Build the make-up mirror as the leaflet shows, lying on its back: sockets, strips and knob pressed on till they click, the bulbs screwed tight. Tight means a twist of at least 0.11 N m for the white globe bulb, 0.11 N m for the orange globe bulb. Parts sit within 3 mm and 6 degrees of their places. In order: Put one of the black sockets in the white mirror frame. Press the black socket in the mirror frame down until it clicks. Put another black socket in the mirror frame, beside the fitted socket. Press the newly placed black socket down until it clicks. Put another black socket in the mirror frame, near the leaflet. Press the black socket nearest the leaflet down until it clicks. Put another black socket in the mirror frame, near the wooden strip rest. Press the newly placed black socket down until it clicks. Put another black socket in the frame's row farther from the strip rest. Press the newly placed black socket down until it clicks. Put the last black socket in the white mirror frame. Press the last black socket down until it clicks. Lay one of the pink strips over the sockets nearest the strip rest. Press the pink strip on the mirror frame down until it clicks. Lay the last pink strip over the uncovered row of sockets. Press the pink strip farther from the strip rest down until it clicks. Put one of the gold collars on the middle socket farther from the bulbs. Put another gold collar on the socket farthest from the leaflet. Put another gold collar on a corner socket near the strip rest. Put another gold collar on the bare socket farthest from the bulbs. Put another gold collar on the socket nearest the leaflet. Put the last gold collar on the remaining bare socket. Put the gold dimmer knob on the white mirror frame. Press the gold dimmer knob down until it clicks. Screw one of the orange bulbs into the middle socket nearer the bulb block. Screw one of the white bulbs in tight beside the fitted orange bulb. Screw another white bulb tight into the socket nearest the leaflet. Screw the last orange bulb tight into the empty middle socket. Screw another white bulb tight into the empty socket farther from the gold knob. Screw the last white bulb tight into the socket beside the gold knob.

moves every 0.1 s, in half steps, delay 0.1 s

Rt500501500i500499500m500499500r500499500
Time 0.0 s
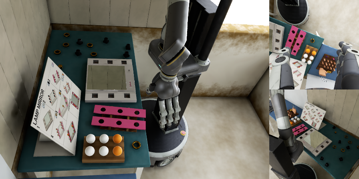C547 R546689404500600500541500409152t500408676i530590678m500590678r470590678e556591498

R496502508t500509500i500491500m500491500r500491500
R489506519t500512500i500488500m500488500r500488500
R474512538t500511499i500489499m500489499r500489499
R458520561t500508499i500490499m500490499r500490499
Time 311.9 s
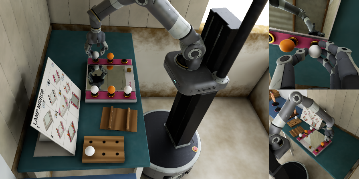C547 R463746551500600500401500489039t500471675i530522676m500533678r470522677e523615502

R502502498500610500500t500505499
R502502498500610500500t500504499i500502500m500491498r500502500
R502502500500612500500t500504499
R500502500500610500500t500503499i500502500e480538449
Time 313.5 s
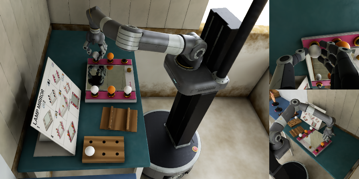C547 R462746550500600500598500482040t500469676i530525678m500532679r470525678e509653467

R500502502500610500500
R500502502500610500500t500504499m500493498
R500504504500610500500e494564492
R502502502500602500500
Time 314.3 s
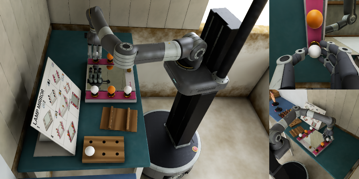C547 R462746551500600500503500400040t500469676i530525678m500532678r470525677e507673463

Rt500507498i500499500r500499500
R500500502t500505499m500492498
R502496502500496500500t500502500m500497500
R504494502500486500500t500499500i500501500m500501500r500501500
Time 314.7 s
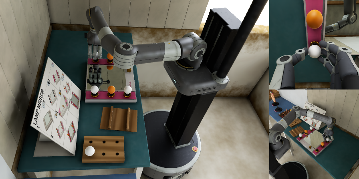C547 R462746551500600500503500400040t500470676i530524677m500532678r470524677e507673463

R502494500500448500500t500498500i500503500m500502500r500503500
R500496500500408500500t500496500i500505500m500503500r500505500
R498498500500392500500t500495500i500506500m500503500r500506500e504444510
R498500498500388500500i500507501r500507501
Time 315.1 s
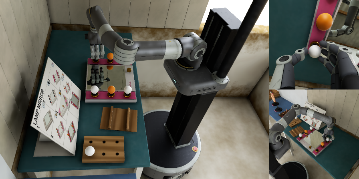C547 R463745551500600500541500409045t500467676i530526677m500535679r470527677e507666464

R498500496500388500500i500506501m500500499
R498498496502390500500m500498500r500504501
R500498498502390500500m500498499e511448514
R500498498500390500500
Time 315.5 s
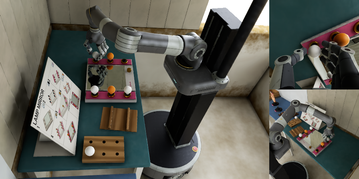C547 R462746551500600500596500472049t500464676i530533678m500536678r470533678e509653467

R500500498500388500500i500501500
R502500498500388500500
R502498498500390500500e515450527
R502498498500390500500
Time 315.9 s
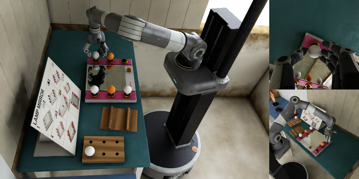C547 R462746550500600500583500555048t500463676i530534678m500535678r470534678e512640473

R502500498500390500500
R502500498500390500500
R504500500500390500500e515458537
R502498500500390500500
